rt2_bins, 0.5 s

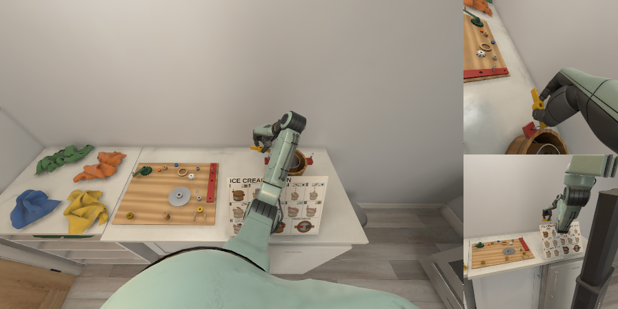R 580 -418 243, 1 -4 -100, 99 15 0, 8, tips 20 38 148, 21 76 150, 9 54 75, -13 52 67. Base. Head -25 49. Camera 101 -34 872, 60 -28 -75, -43 -90 0

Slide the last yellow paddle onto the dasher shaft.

0 90 45 154 129 128 159 255 128 128 128 128 128 128 128 128 128 128 128 128 128 128 128 128 128
